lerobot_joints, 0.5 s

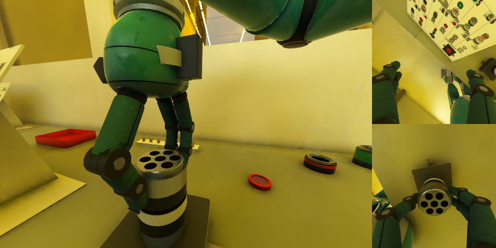R joints 102 50 -70 130 96 -90 149, 320 -62 106, 0 0 -100, 69 -73 0, 52, tips 0 -35 145, 12 34 147, -12 34 146. L joints 114 105 -60 124 -65 100 -41, 361 328 308, 24 0 -97, 0 -100 0, 126, tips 0 75 145, 12 -74 147, -12 -74 147. Torso joints 449. Base. Camera 191 -38 193, 89 -39 -22, -40 -91 0
{"right_j1.pos": 102.1, "right_j2.pos": 49.7, "right_j3.pos": -69.7, "right_j4.pos": 129.9, "right_j5.pos": 96.1, "right_j6.pos": -90.0, "right_j7.pos": 149.1, "right_grip.pos": 41, "right_thumb_x.pos": 0.0, "right_thumb_y.pos": -35.1, "right_thumb_z.pos": 145.0, "right_index_x.pos": 11.5, "right_index_y.pos": 33.8, "right_index_z.pos": 146.6, "right_middle_x.pos": -11.5, "right_middle_y.pos": 34.3, "right_middle_z.pos": 146.4, "left_j1.pos": 114.5, "left_j2.pos": 105.2, "left_j3.pos": -59.8, "left_j4.pos": 123.6, "left_j5.pos": -65.0, "left_j6.pos": 100.0, "left_j7.pos": -40.6, "left_grip.pos": 100, "left_thumb_x.pos": 0.0, "left_thumb_y.pos": 75.1, "left_thumb_z.pos": 145.4, "left_index_x.pos": 11.5, "left_index_y.pos": -74.1, "left_index_z.pos": 146.5, "left_middle_x.pos": -11.5, "left_middle_y.pos": -74.1, "left_middle_z.pos": 146.5, "t1.pos": 448.8, "forward.pos": 0.0, "left.pos": 0.0, "turn_left.pos": 0.0}

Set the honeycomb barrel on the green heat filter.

{"right_j1.pos": 101.6, "right_j2.pos": 49.8, "right_j3.pos": -69.5, "right_j4.pos": 129.9, "right_j5.pos": 95.5, "right_j6.pos": -90.3, "right_j7.pos": 139.6, "right_grip.pos": 45, "right_thumb_x.pos": 0.0, "right_thumb_y.pos": -38.3, "right_thumb_z.pos": 145.2, "right_index_x.pos": 11.5, "right_index_y.pos": 36.9, "right_index_z.pos": 146.7, "right_middle_x.pos": -11.5, "right_middle_y.pos": 37.3, "right_middle_z.pos": 146.6, "left_j1.pos": 114.5, "left_j2.pos": 105.2, "left_j3.pos": -59.8, "left_j4.pos": 123.6, "left_j5.pos": -65.0, "left_j6.pos": 100.0, "left_j7.pos": -40.6, "left_grip.pos": 100, "left_thumb_x.pos": 0.0, "left_thumb_y.pos": 75.1, "left_thumb_z.pos": 145.4, "left_index_x.pos": 11.5, "left_index_y.pos": -74.1, "left_index_z.pos": 146.5, "left_middle_x.pos": -11.5, "left_middle_y.pos": -74.1, "left_middle_z.pos": 146.5, "t1.pos": 448.7, "forward.pos": 0.0, "left.pos": 0.2, "turn_left.pos": 0.0}
